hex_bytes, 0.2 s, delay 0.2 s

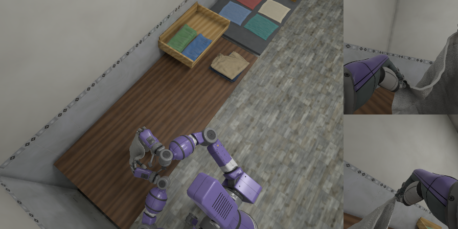R -160 1102 377, -46 70 55, -45 -72 53, 0, tips 15 44 124, 23 49 125, 7 48 126, -12 47 122. L -199 1277 253, -48 49 73, 85 48 23, 0, tips 16 -39 125, 23 -51 126, 2 -48 125, -12 -47 122. Base. Camera 1583, 2 91 41, 100 -2 0

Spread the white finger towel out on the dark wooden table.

79182A8147FF89E75FFEB80080080080080080080080080080080080082D70B7987857D8976FFF800800800800800800800800800800800800800800800
